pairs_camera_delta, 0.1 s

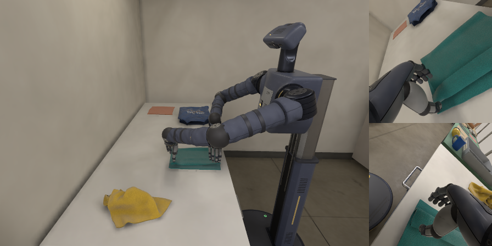R 188 194 1185, 0 91 41, -4 41 -91, 60, tips 15 9 124, 21 84 126, 4 84 125, -13 85 121, -28 87 109. L -57 192 1193, 0 91 42, -4 42 -91, 60, tips 15 -9 124, 21 -84 125, 4 -84 125, -13 -85 122, -27 -87 109. Base. Camera 1487, 0 -93 -38

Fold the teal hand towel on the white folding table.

R: position x=+0 y=-7 z=+2 rotation rx=-5.8 ry=-0.1 rz=+0.3 grip=-1 thumb thumb_x=+0 thumb_y=+0 thumb_z=+0 index index_x=+0 index_y=+0 index_z=+0 middle middle_x=+0 middle_y=+0 middle_z=+0 ring ring_x=+0 ring_y=+0 ring_z=+0 little little_x=+0 little_y=+0 little_z=+0 | L: position x=+0 y=-8 z=+2 rotation rx=-5.9 ry=+0.0 rz=+0.0 thumb thumb_x=+0 thumb_y=+0 thumb_z=+0 index index_x=+0 index_y=+0 index_z=+0 middle middle_x=+0 middle_y=+0 middle_z=+0 ring ring_x=+0 ring_y=+0 ring_z=+0 little little_x=+0 little_y=+0 little_z=+0 | base forward=+0 left=+0 turn_left=+0.0
